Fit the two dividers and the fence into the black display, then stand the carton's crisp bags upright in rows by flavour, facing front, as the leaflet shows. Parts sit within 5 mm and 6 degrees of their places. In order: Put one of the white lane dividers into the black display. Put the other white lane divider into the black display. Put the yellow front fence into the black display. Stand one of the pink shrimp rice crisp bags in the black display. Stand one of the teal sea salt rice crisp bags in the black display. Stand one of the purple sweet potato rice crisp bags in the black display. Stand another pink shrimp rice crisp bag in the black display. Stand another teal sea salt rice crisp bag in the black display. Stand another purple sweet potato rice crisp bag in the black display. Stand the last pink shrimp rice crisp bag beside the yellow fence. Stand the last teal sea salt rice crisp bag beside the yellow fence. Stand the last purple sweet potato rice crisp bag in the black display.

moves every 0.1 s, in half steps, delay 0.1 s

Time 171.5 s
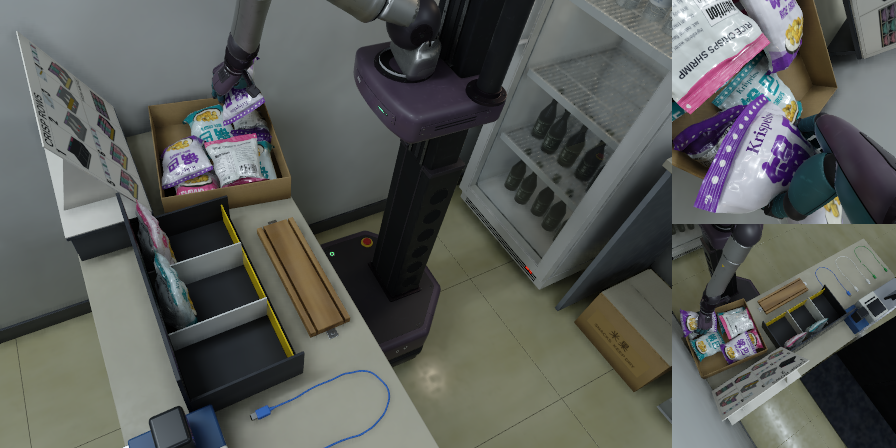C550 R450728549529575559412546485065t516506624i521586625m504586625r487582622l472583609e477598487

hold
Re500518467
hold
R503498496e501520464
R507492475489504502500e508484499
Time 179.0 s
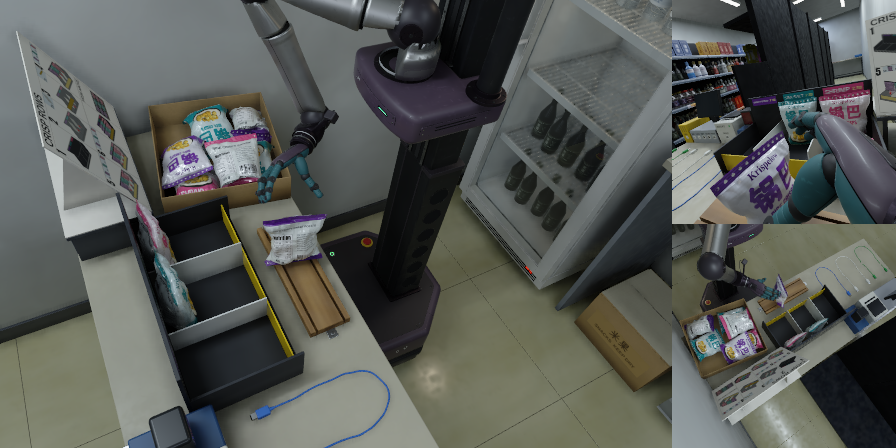C550 R492721449521552417417464457096t515471614i521615619m504615620r487614618l472612597e467631520

R502454500512470535500t500499499i500495503m500495503r500494503l500496503
R500458498510470534500t500499500i500494503m500494503r500495503l500494504
R503466494510470532500i500494503m500495503r500495502l500494504
R502476488512470533500t500499499i500495502m500495502r500495501l500495503
R503484484512470535500i500495502m500494501r500495500
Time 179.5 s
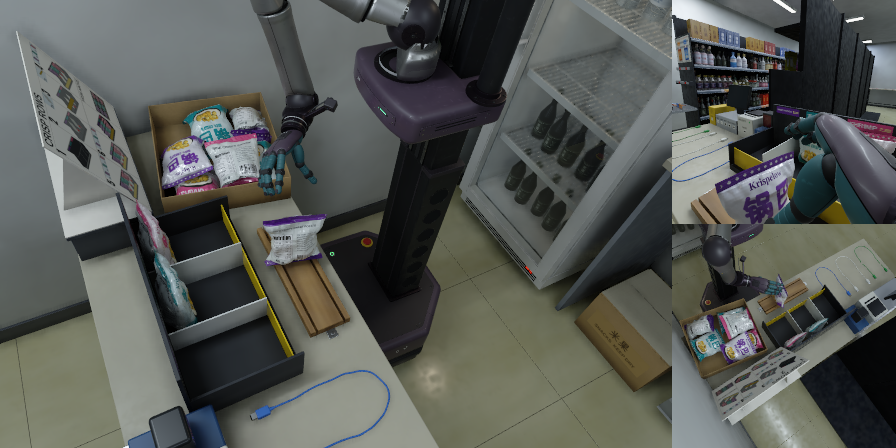C550 R492713449524564427441450437096t515468612i521605624m504608625r488606622l472604603e469614513

R503488482512470535500i500496500m500494500r500496500l500498501
R504492480512472535500i500497500m500490500r500496500l500495503
R506492481512472535500i500496500m500495500r500496500l500504498
R506492479512470535500i500496500m500495500r500491500
R506492481512470535500i500495500m500495500r500496500
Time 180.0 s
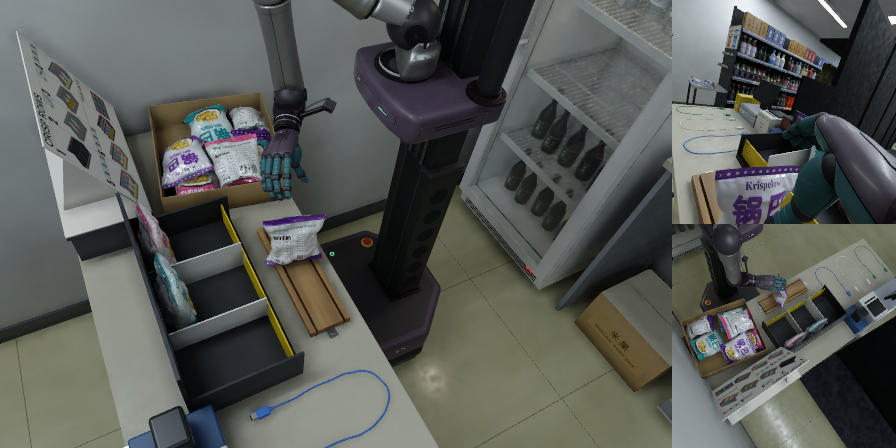C550 R493712445520577439470446422096t515468611i521598626m504597625r488599622l472602604e473603503

R506492481510470534500i500491500r500491500
R506494481510470534500i500496500m500495500r500496500
R506494481510472532500i500496500m500495500r500496500
R505494483511474530500i500496500m500495500r500496500
R504494487509478526500m500495500r500496500
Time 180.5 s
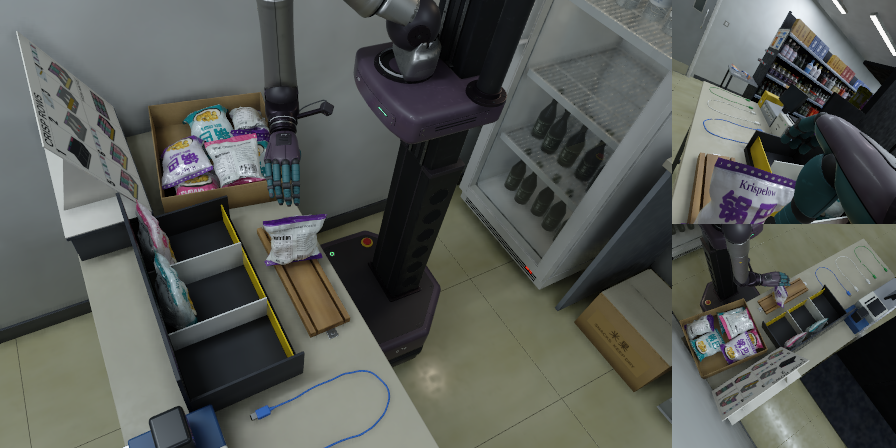C550 R493711441512586450502449414096t515468611i521590626m504590625r488590622l472605602e478595495

R504496491i500496500m500496500
R503498496503494507500t500503503i500499500m500499500l500499501
Ri500499500m500499500l500496502
Rt500509506l501491505
Rt500510506
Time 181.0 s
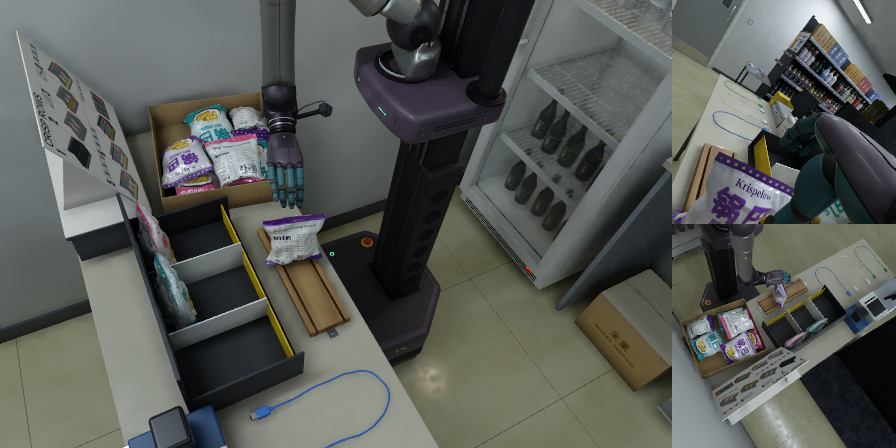C550 R493710439508588454513453413096t515471613i521586626m504586625r488586622l472603603e481591491

Rt500509505l500496502
Rt500507504l500492503
Rt500507504l500493503
R502500502t500506504l500494502
Rt500512504
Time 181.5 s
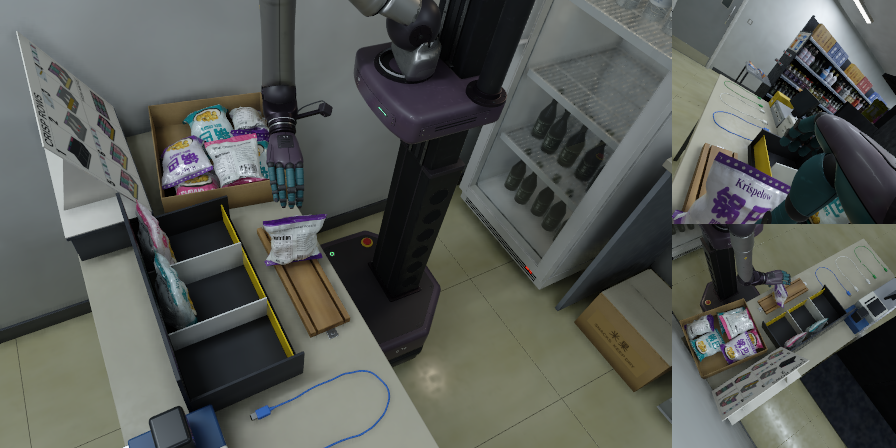C550 R493710439508588454513453413087t515483621i521585626m504586625r488586622l473589609e481591491

Rt500513503
Rt500514502
Rt500514501
Rt500511500
Rt500501500i500498500m500499500
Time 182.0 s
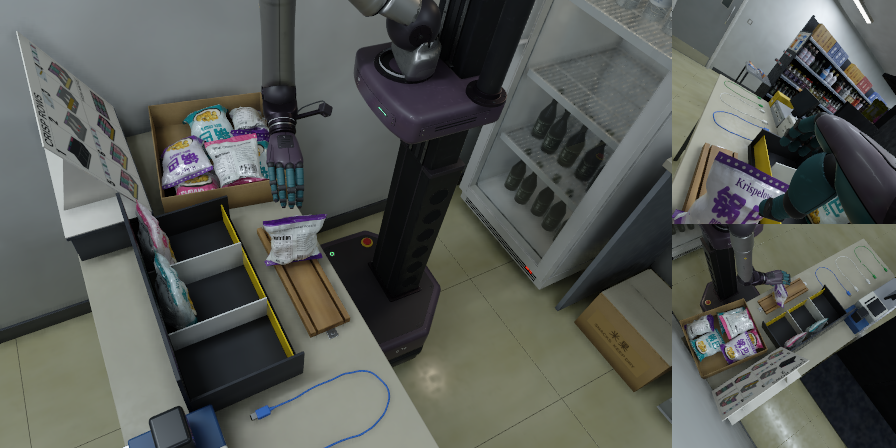C550 R493711439508588454513453413068t515503625i521585626m504586625r488586622l473588609e481591491

Rt500503501i500496500m500497500
Rt500501500i500500499m500499500r500495500l500498500
R502518498500494502500t501507500i500499500m500499500l500496500
R504546489500486502500t500501499i500497500m500496500r500495500l500496500
R505570483500484500500t500508499i500495500m500495500r500496500l500496500
R506582481t500504500i500495500m500495500r500496500l500496500
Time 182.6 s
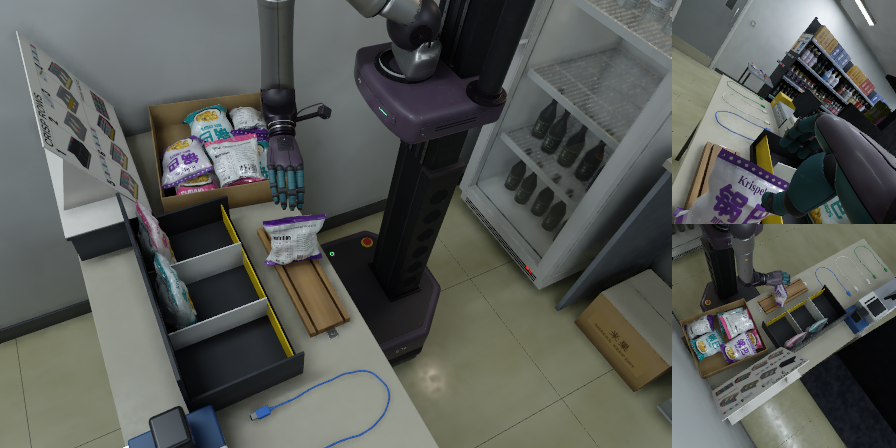C550 R493713439509588454516453413059t515509625i521583625m504583625r488582622l473584609e480594490

R507578483500494500500t500504500i500496500m500495500r500496500l500496500
R508568487t500505500i500496500m500496500r500496500l500496500
R505548493t500511500i500488500m500488500r500488500l500489500
Rt500511500i500488500m500488500r500487500l500489500
R502510500t500511500i500488500m500487500r500487500l500489500
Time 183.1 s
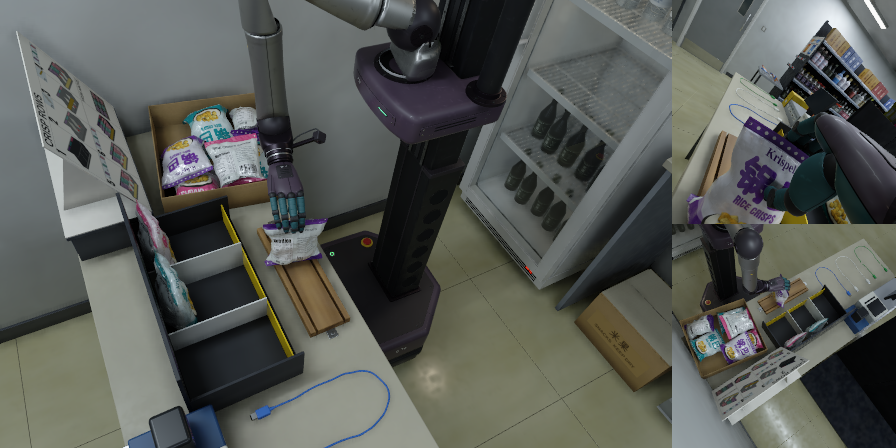C550 R494728435512588454521453414046t515515625i521576625m504576625r488576622l473579609e472610485

Rt500511500i500489500r500494499l500489500
Rt500512500i500494500m500494500r500494499l500495500
Rt500506499i500498499m500498499r500493500l500493500
Rt500506498i500495499m500495499r500491500l500492500
Rt500508497i500493498m500494498r500492500l500491500
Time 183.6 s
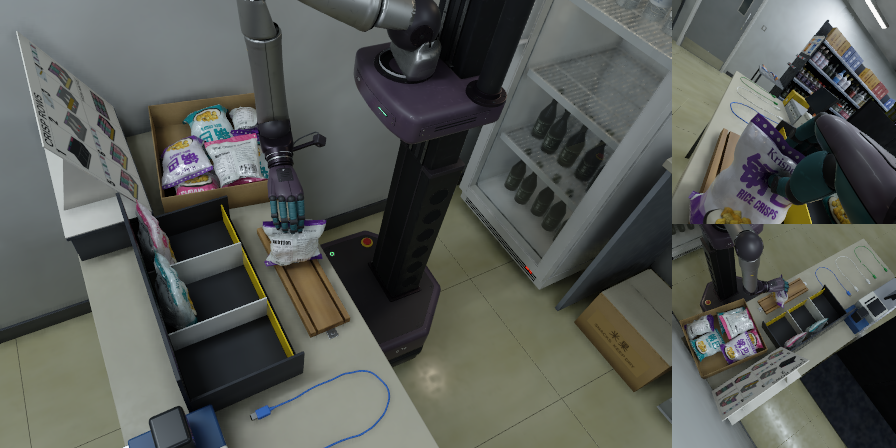C550 R494730435511588454521453414017t515529625i521561626m504561626r488561622l472563610e472611485

Rm500495499
Ri500495499
hold
hold
R502468502500502500500
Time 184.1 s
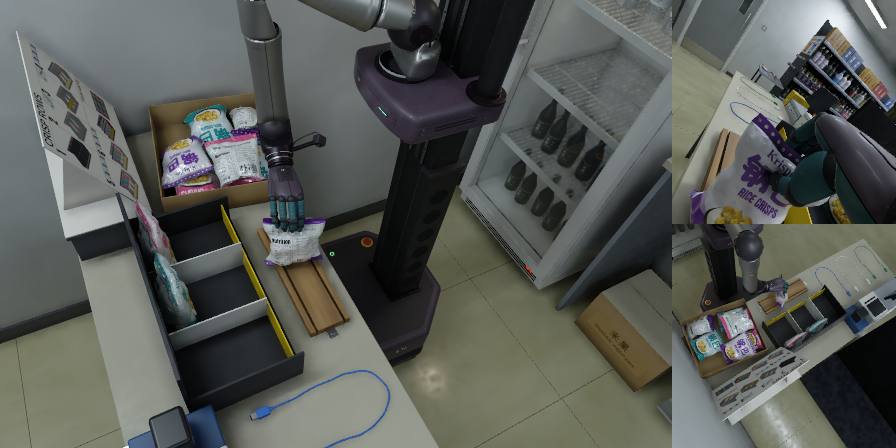C550 R494730435511588454521453414010t515532624i521557625m504556624r488553622l472555610e472611485

R502436500500506500500t501506499r500498500
R501404492500512500500m500499500
R502392480500516500500i500497499
R499404449500526502500t500506498m500498500l500499500
R497428416500534502500i500496499
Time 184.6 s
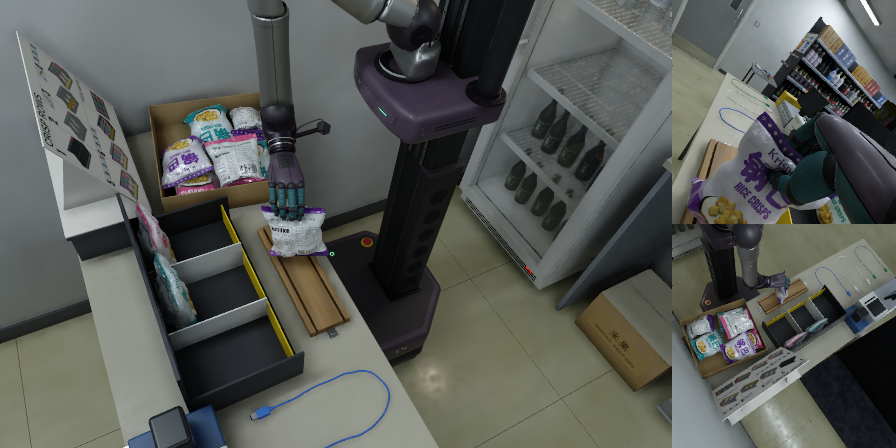C550 R494717433508588454516453413008t516533624i521556625m504556624r487552622l472554610e478597487

R495450391502540502500e545458451
R493464381502542502500e544472435
R492470379502544502500t500506499r500499500
R489474380500544502500
R478478384500544502500l500499499
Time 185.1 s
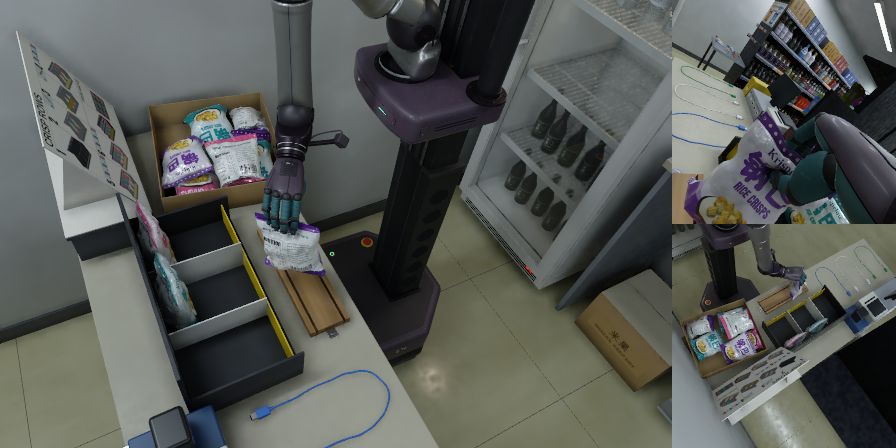C550 R492706411494589455492454411006t516534624i521555625m504555625r487552622l472554610e488587477

R466480388499544504500r500498499
R446486395501544504500i499497499m500498499l500499500
R430492402501544504500
R417498410502544502500t500506498m500498500
R410502414502544502500
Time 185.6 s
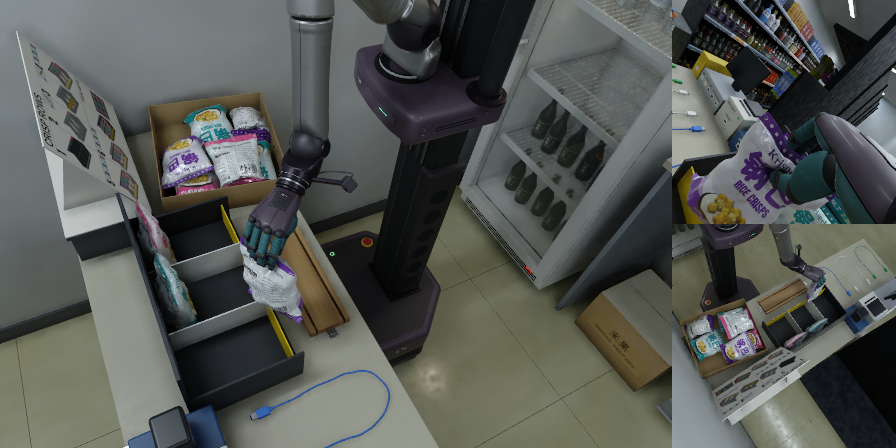C550 R482703388479589460465455418006t516534624i521555625m504554624r487551622l472553609e498586462

R407502418501542504500i500497499
R407502418501542504500l501499500
R407502420501540504500
R410502425499538504500
R426500438499532504500
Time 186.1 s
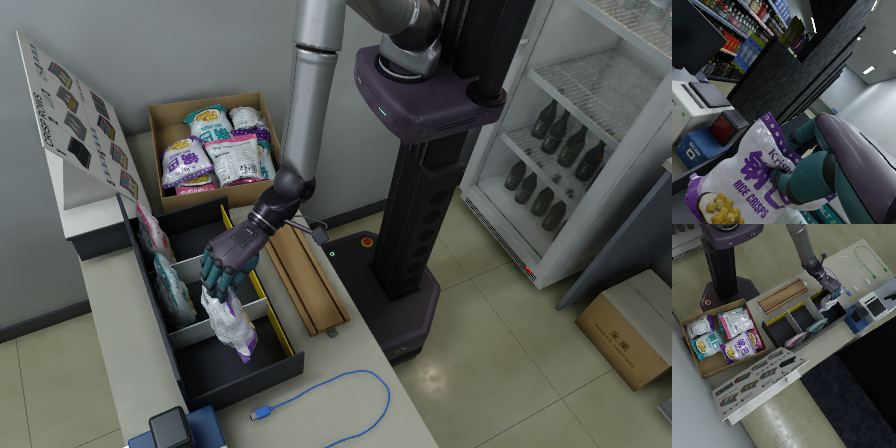C550 R462703370467589469442455432005t516534624i521555625m504554625r487551622l472552610e504593448

R445500453499524504500
R468498474
R485498491
hold
hold
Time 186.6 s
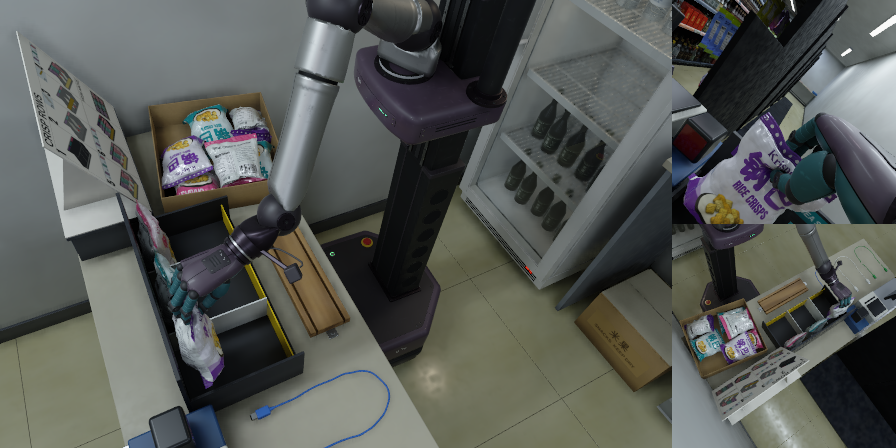C550 R451704360462589475432454442005t516535624i521555625m504554625r487551622l473552610e508599440

hold
hold
hold
hold
R499496504
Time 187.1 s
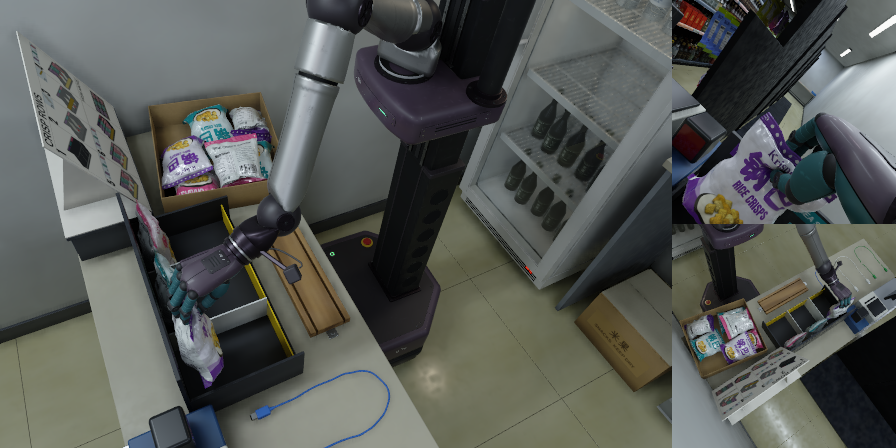C550 R451704360461589475432454442005t516535624i521555625m504554625r487551622l473552610e508600440

hold
hold
hold
hold
hold
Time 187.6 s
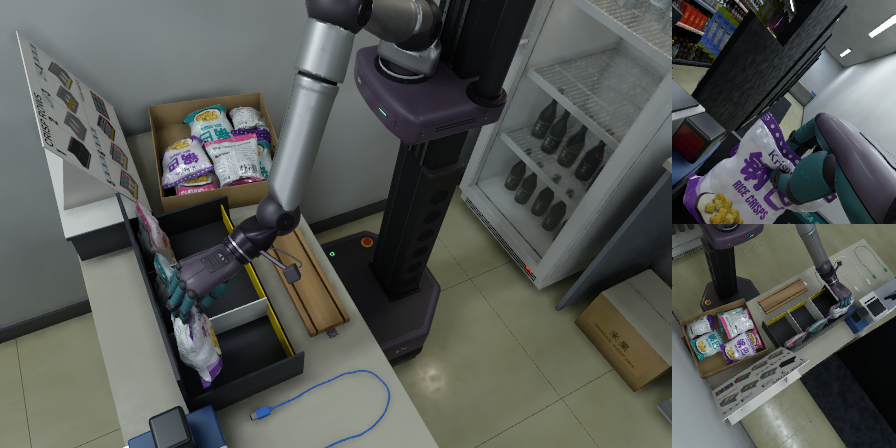C550 R451704360461589475432454442005t516535624i521555625m504554625r487551622l473552610e508600440

R497496516489502504500
R493496525478504508500
R493514529474504509500
R496532524478502508500
R494544523
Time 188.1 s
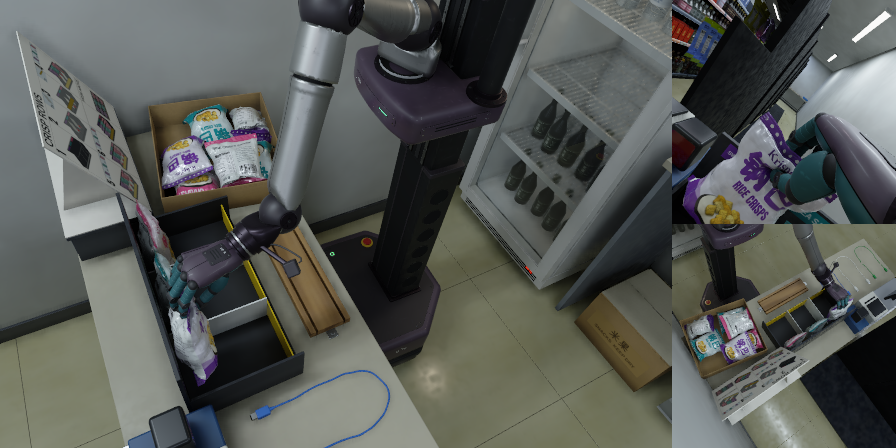C550 R449705363457584467434445449005t516535624i521555625m504554625r487551622l473552610e505601441

R491546527
R492548521500500502500
R499554508506500503500
R509558483515500509500
R518560469524500513500
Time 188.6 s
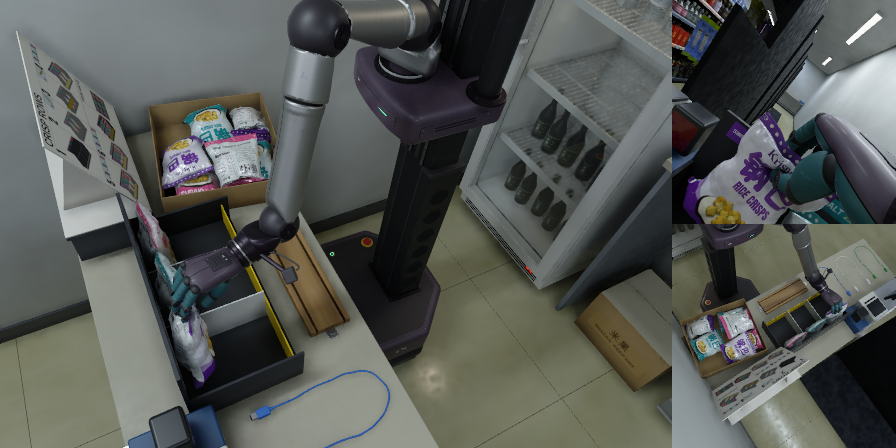C550 R448716366455582465435443450005t516535624i521555625m504554625r487551622l473552610e501610440

R519558463526500515500
R516554466524500513500
R510548479517500509500t499501500i500502500m500505500r500505501l499506500
R504540491t499491501i501512501m499514501r500515501l499512501
R500526498t499486501i500518501m500518501r500518500l499522500
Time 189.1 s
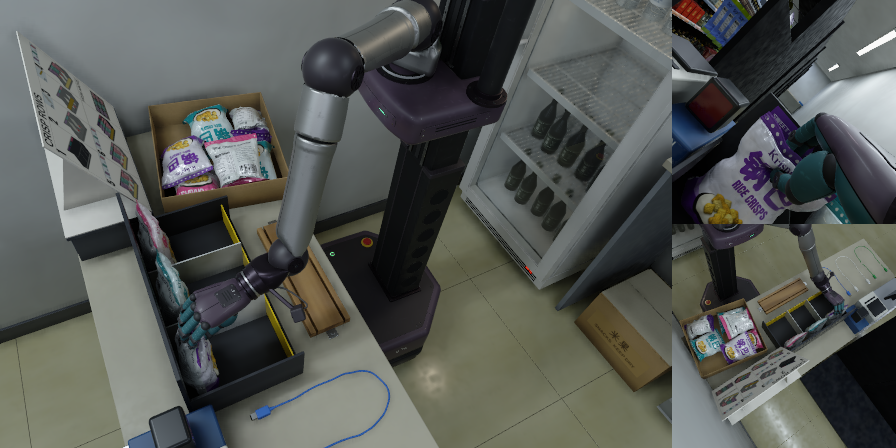C550 R450728360448583479440447441008t516534624i521557625m504556625r487553622l472554610e508622431

Rt499486500i500517500m500514500r500519500l500518500
Rt500488500i500510500m500509500r500512499l501512499
Rt500491499l501506499
Ri501500500m500502500
Ri500499500
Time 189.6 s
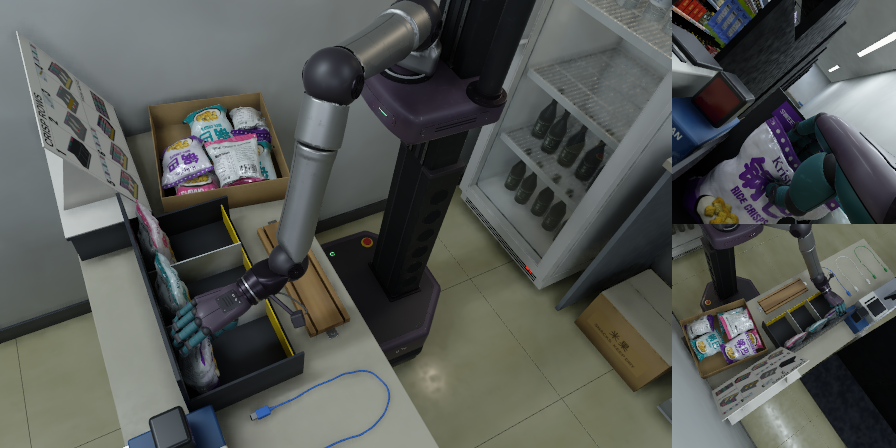C550 R450731359447582479440447440041t515519624i521575626m504574626r487574622l472575610e508626430

hold
Rt501498501i500501500m500501500r500501500l500501500
R505484505i500501500
R511460508t501498501i500502500m500502500r500502500l500502500
R515438509
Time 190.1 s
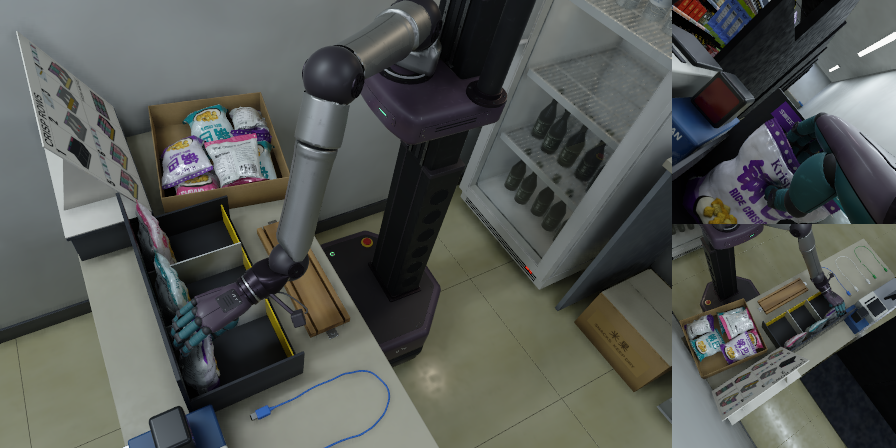C550 R451730359447582479440447440045t515515624i521575626m504575626r487575621l472578609e508625430

R519426509i500502500m500502500r500502500l500502500
R524418513t500497500i500506500m500506500r500506500l500505500
R529414518t500501500i500502500m500502500r500502500l500503500
R529422520t500495500i500507500m500507500r500507500l501504500
R525438517t500496500l500503500
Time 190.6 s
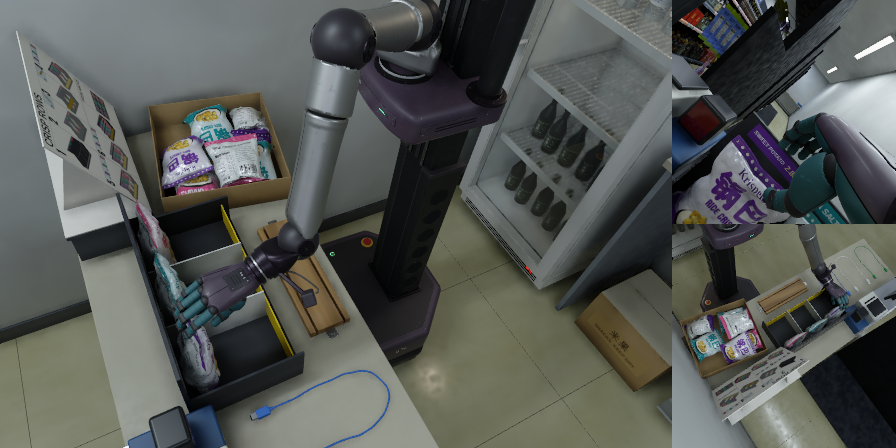C550 R455715361447582479440446441052t515513624i521580626m504580626r487580621l472582609e511611433

R518460511l500503500
Rl500503500
R505492505
Rl500501500
hold
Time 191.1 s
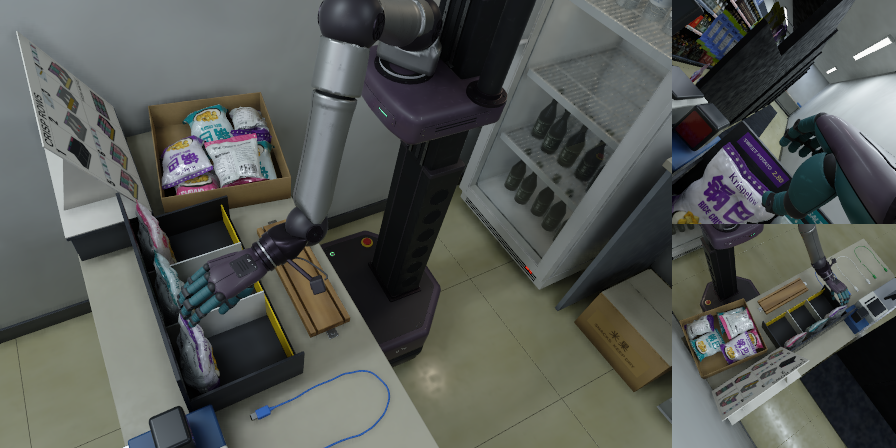C550 R458707363447582479440447440060t515509624i521584626m504584626r487585621l473587609e513603435

hold
hold
hold
hold
hold
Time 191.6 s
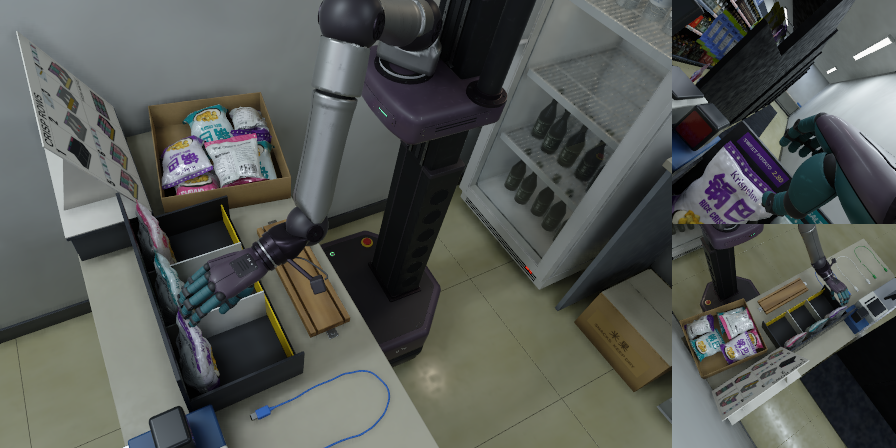C550 R458707363447582479440447440060t515509624i521584626m504584626r487585621l473587609e513602435

hold
hold
hold
hold
hold
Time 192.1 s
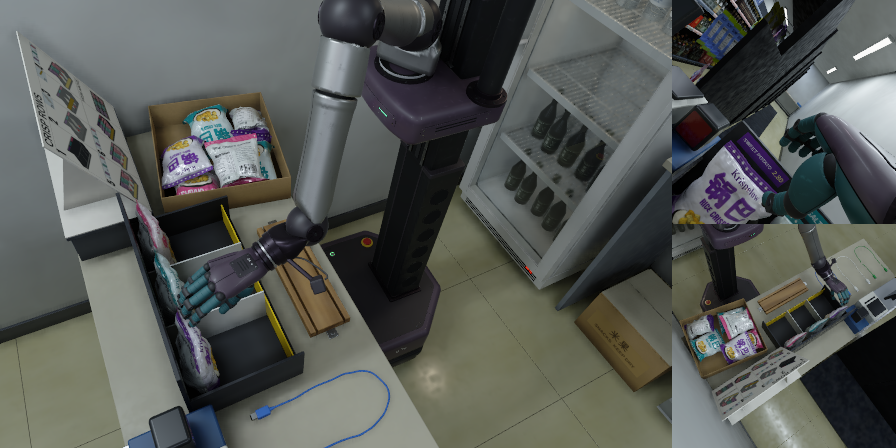C550 R458707363447582479440447440060t515509624i521584626m504584626r487585621l473587609e513602435

hold
R504496535499504494500t500497500i500503500m500503500r500503500l500503500
R510496569500506488500t500494500i500506500m500506500r500506500
R512494604499508484500t500493500i500507500m500507500r500507500l500504499
R515494621499510482500l500504498e476446553
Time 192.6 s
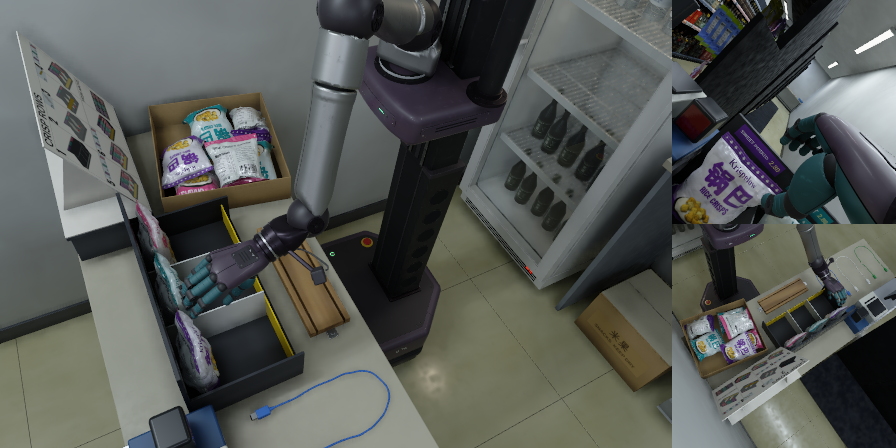C550 R459707368449584480437448441065t515507624i521587626m504587626r487587621l472590609e513600437

R515494629500510480500t500493500i500506500m500507500r500507500l500507497
R517494631500510478500t500494500i500506500m500506500l500507497
R517494631500510478500t500492500i500508500m500508500r500508500l500507497
R517494631502510478500t500494500m500506500
R517494631502510478500t500493499i500506499m500508500r501507500l500505497
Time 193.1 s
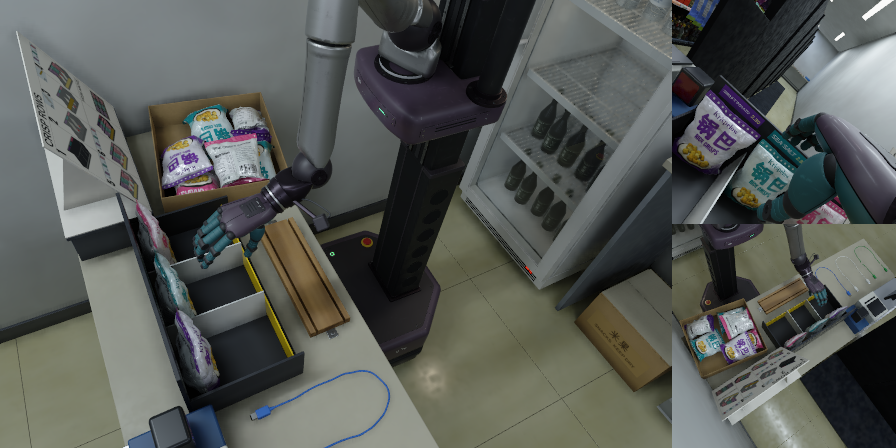C550 R463706397462591483426459447089t515495624i521599626m504598626r487599622l472599605e508588449

R517496631502510478500t500495499i500505499m500506500r501506500l500504498
R517496631500512478500t500493497i500507497m500508498r500508499l500506496
R517496631500512478500t500496499i500504499m500504499r500505499
R517496631500510480500t500492496i500508496m500508496r500508496l500506495
R516496633500510478500t500493496i500507496r500506496
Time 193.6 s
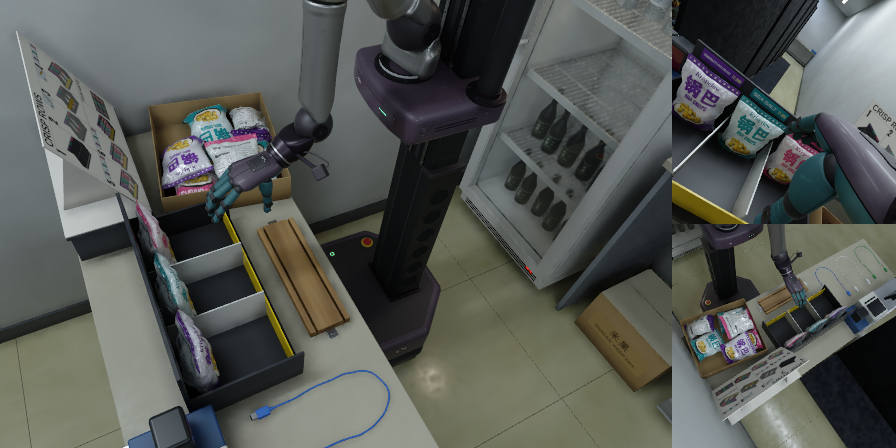C550 R467706422475596485417471453096t515487622i521607624m504608625r488608621l473604602e504579464

R514498633500510478500t498491495i500509495m500508495r500508495l500507495
R512500632500510478500t500495497i500505497m500504497r500504498l499506496
R507508631502510478500t503493496i500507495m500507495r500507495l499510492
R499516630502510478500t501496498r500505497
R485528627500512480500t500493496i500507495m500507495r500507495
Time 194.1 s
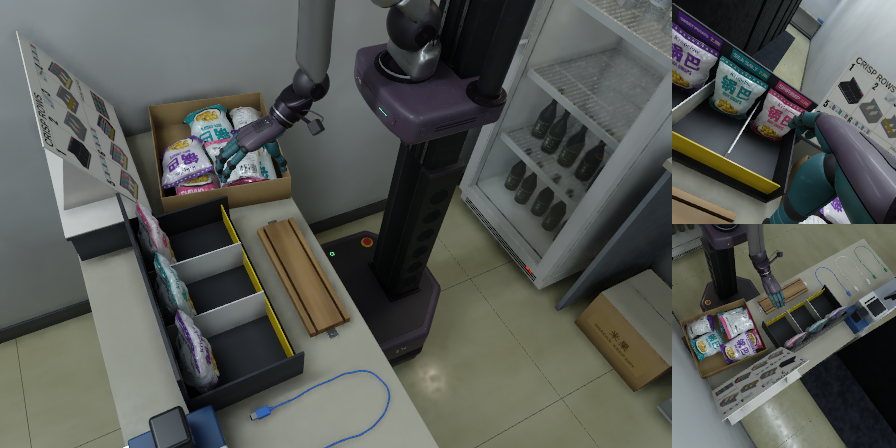C550 R470706453491599487410486460096t516476617i522617617m504618618r488618614l472614595e501573483

R475538624500512480500t498496497l499505495
R464548617500510480500t499495496i500505496m500505496r500505496l499505495
R457556612500508480500t500496496i500504496m500505496r500505496l499505495
R452562607501508482500t500496496l499503496
R450564605501508482500t500497496i499504497m500503497r500503497l499503497
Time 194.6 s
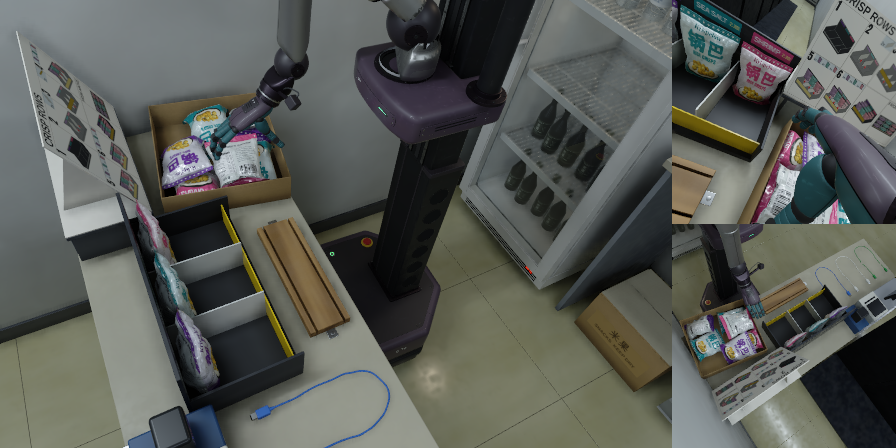C550 R464716478505599487406501466096t515468611i522625611m504626612r487627608l471621588e492577504

R451564601501510484500t500498497m500502498r500502498
R452560597501510484500t500498498i500502498m500502498r500502498l499503496
R461550580500508488500i500501499
R471536560500504490500
R486520534
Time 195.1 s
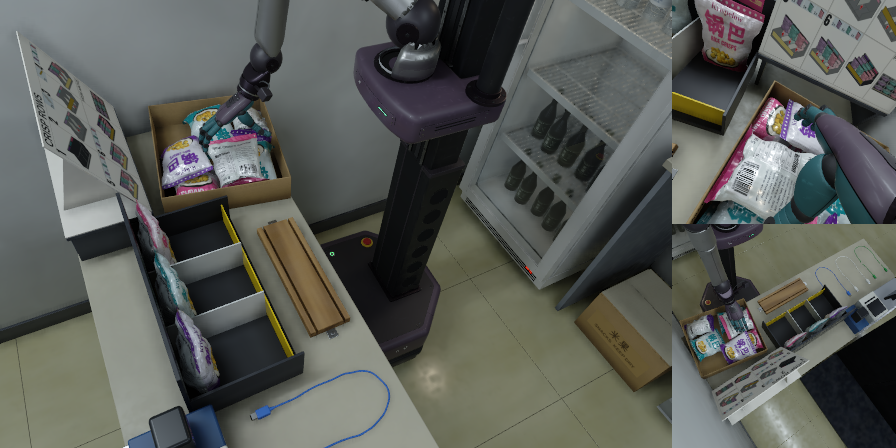C550 R455728497516598487405512472096t515465608i521628608m504629609r487630606l470622587e485589526

R495508515500502498500
hold
hold
hold
R502498500
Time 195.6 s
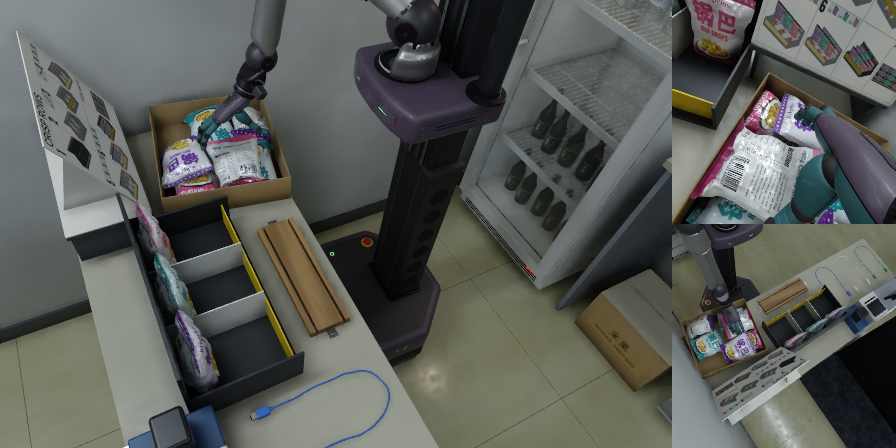C550 R453731501518597486405514473096t515465608i521629608m504629609r487630605l470622587e485592532

hold
hold
R505498497
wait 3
R502500500
hold
hold
R505500472507496493500t500503503i500499500r500495504l500499501
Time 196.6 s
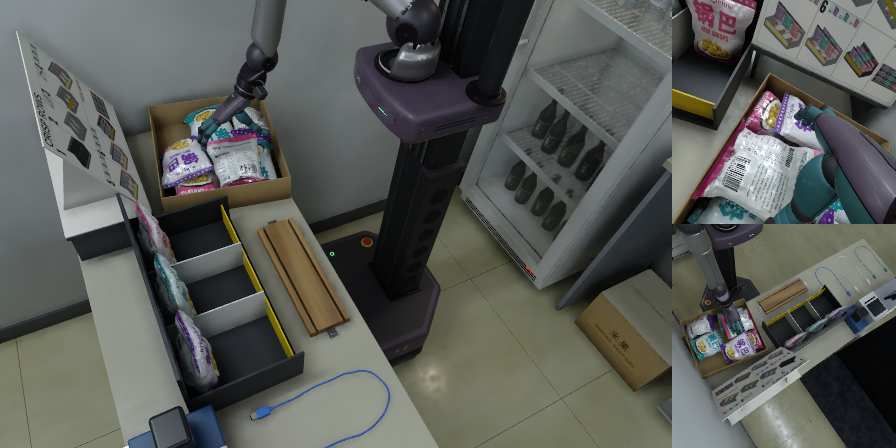C550 R453731501518597486405514473096t515465608i521629608m504629609r487630605l470622587e485592531

R508502443515494484500t500504503i500497502m500499501r500494505l501498503
R512504415522492478500t500503502i500495504m500495504r500496504l501495505
R513508409525494474500t500504503i500490508m500489509r500495504l501496504
R513522429520494479500t500503503i500496504m500493506r500495504
R510538457512496488500i500496504m500495504r500495504
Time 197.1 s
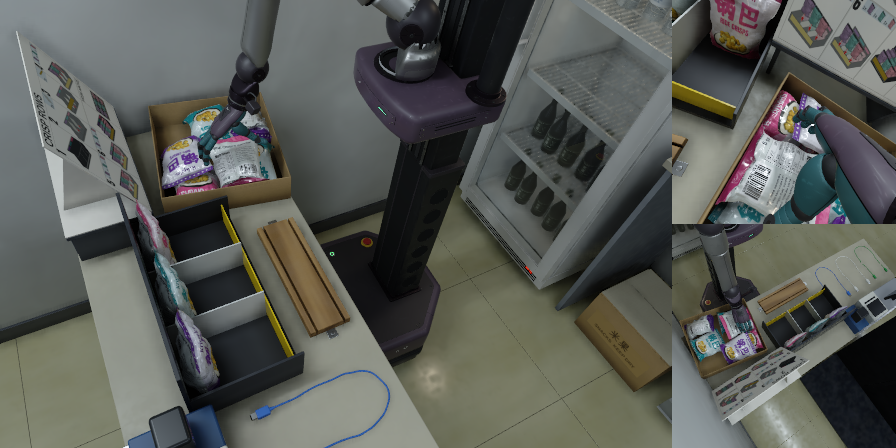C550 R454732492527596496407525472096t515468610i521625611m504627611r487625610l471618591e482590512

R505550483505498495500t500502502i500497502m500497502r500497502l500499501
R503554494t500502502
R502552498t500503502
R504546501t500501500i500499501
R511530504t500504502i500497502m500498501
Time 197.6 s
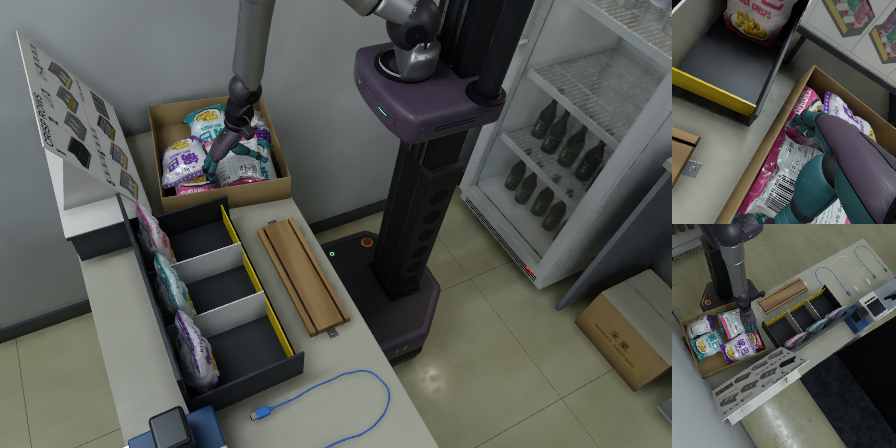C550 R456741484535594503410535472096t515473614i521618616m504618618r487619614l472616594e476597501

R521514508t500501500i500501500m501500500r500495503l500496504
R528502511t500501501i500501500m500501500r500500501l500499500
R533498510i500501499r500501500l500501499
R533498510
R533498510r500501499l500501499
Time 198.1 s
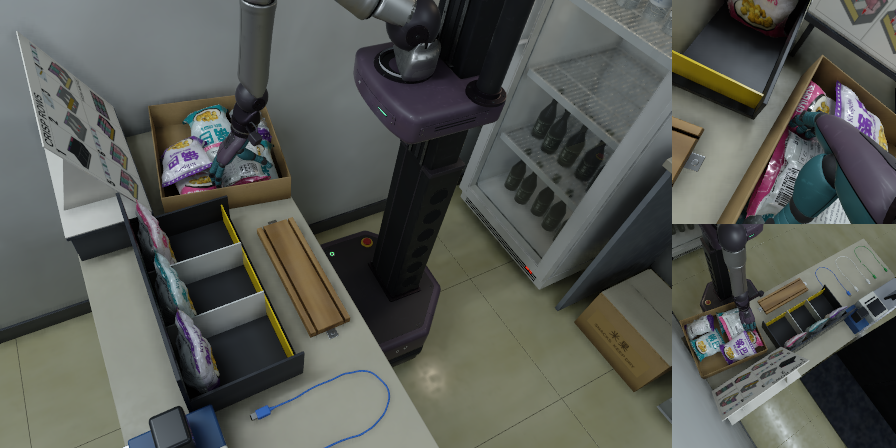C550 R460745485535594503410534472096t515476616i521618617m504618618r488619615l472614595e475600498

R533498510
R529494509r500499500
R517476507r500498500
R502458509498500502500i501500500m500500499r500498500l500501500
R490446523488498508500
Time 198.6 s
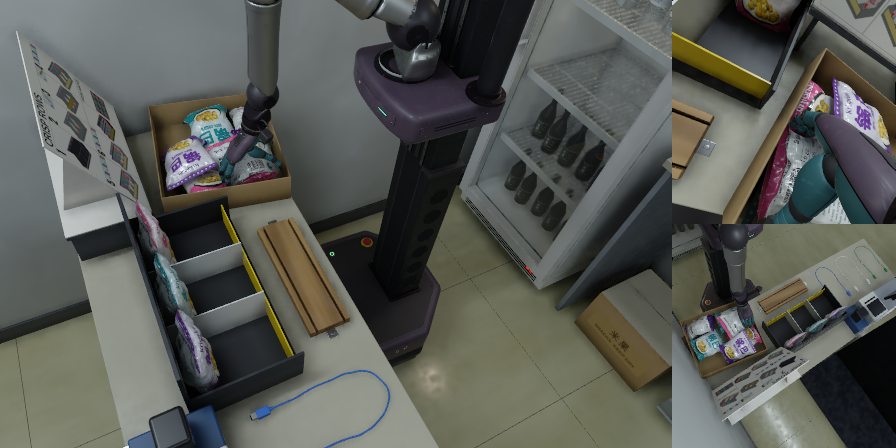C550 R465745487535594503410534472096t515476616i521618616m504619618r488621614l472615594e476599498

R480448541479498514500t500499499i500501499m500501499r500500499l500502499
R477456559470496519500
R474462564465496522500t500498499i500502499m500502499r500501499
R477468561465496522500r500501500
R478472551470496519500r500502500
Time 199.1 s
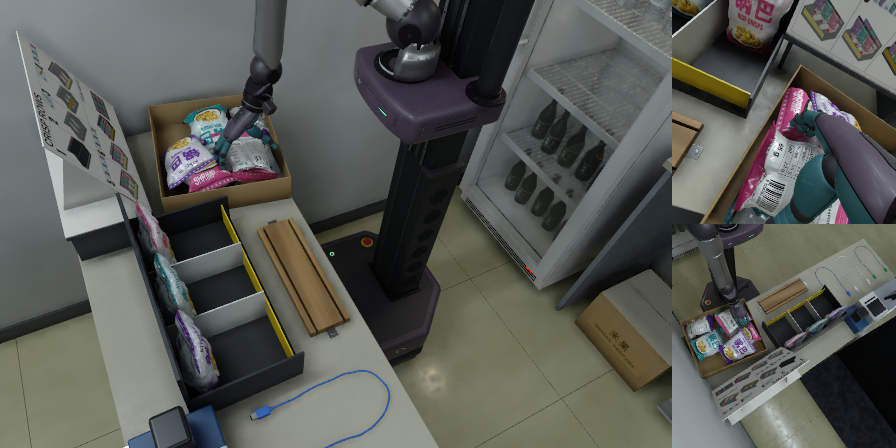C550 R462735495526596490408521466096t515475615i521619616m504619617r488620613l472616593e482593525

R486482534479498513500
Rr499501500
hold
hold
hold
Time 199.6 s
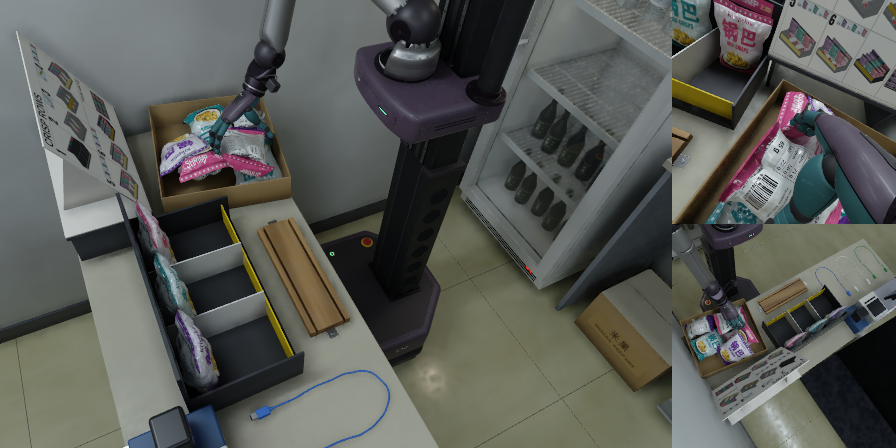C550 R458731501518596477408508462096t515474615i521620615m504621616r487621613l472616593e491598550

hold
hold
hold
hold
hold
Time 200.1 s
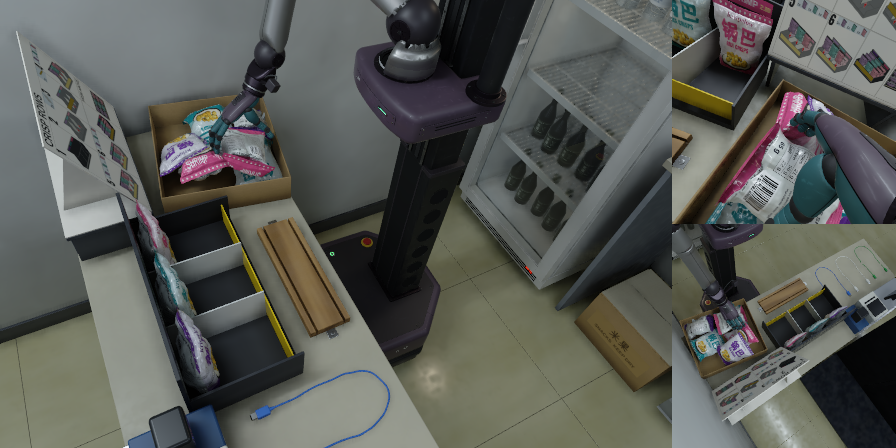C550 R458731501518596477408508462096t515474615i521620615m504621616r487621613l472616593e491598550

hold
hold
hold
hold
Rr500500499
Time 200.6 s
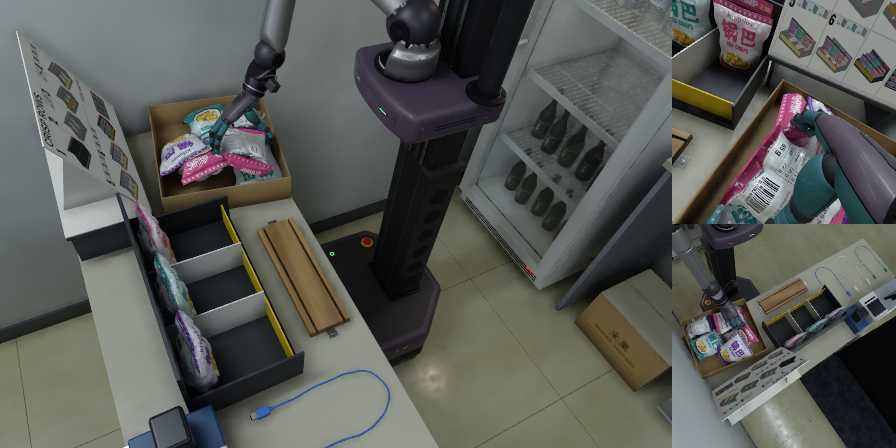C550 R458731501518596477408508462096t515474615i521620615m504621616r487621613l472616593e491598550

Rm501500501
hold
hold
hold
hold
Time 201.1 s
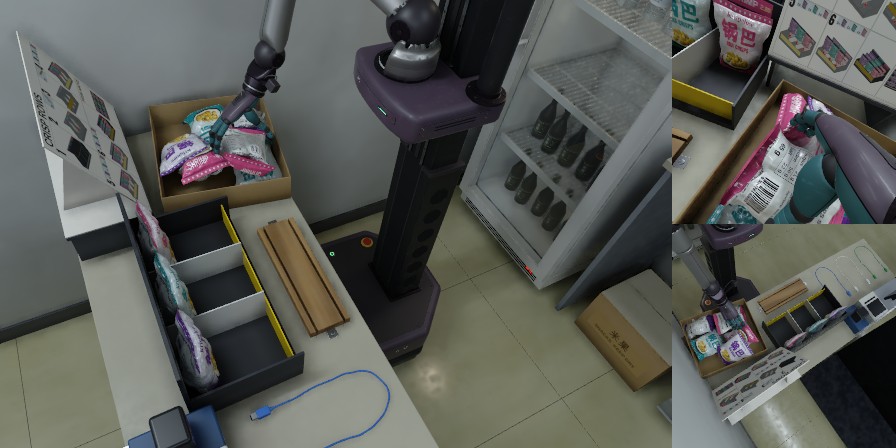C550 R458731501518596477408508462096t515474615i521620615m504620617r488620612l472616593e491598550

Rr499501500
Rm500500499
hold
hold
hold
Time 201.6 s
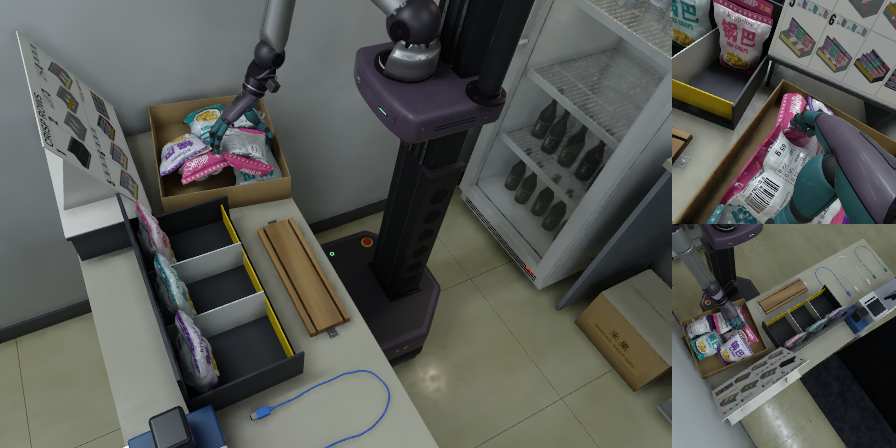C550 R458731501518596477408508462096t515474615i521620615m504620617r488621613l472616593e491598550

hold
Rm500501500
hold
hold
hold
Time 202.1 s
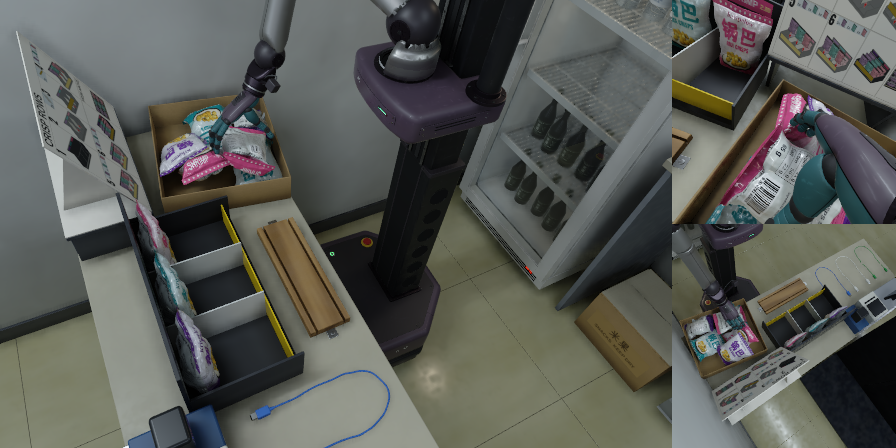C550 R458731501518596477408508462096t515474615i521620615m504621616r487621613l472616593e491598550

hold
hold
Rr499501500
hold
hold
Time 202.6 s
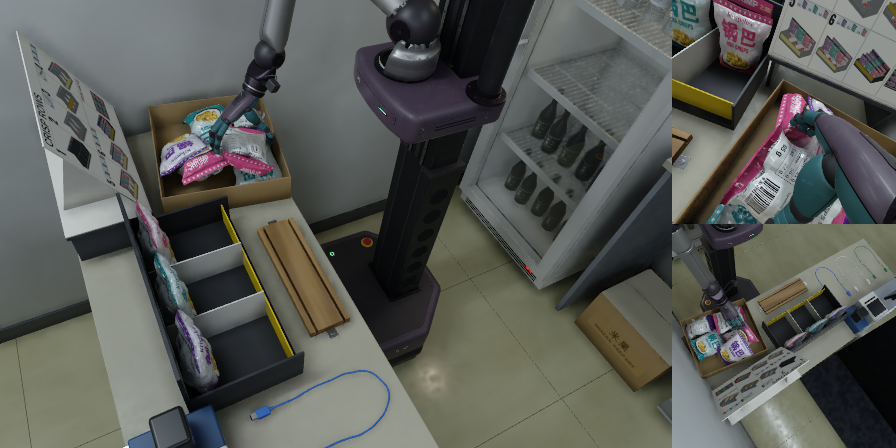C550 R458731501518596477408508462096t515474615i521620615m504621616r487621613l472616593e491598550

hold
hold
Rr500499500
hold
hold
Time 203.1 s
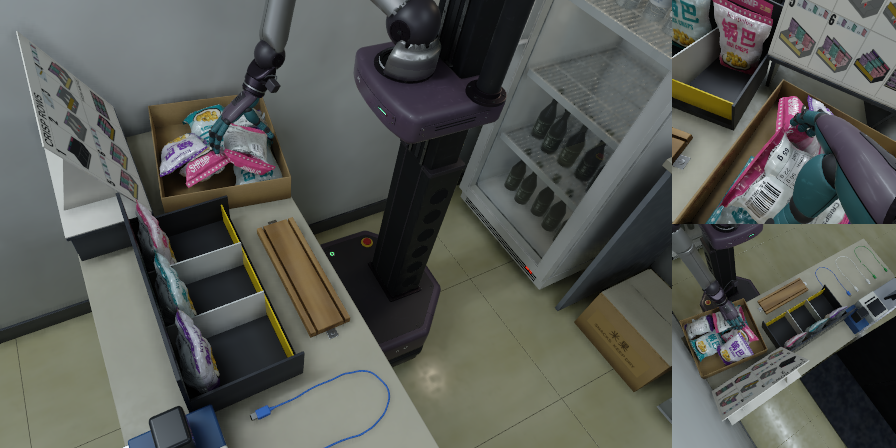C550 R458731501518596477408508462096t515474615i521620615m504621616r487621613l472616593e491598550

Rr500501500
hold
hold
hold
hold
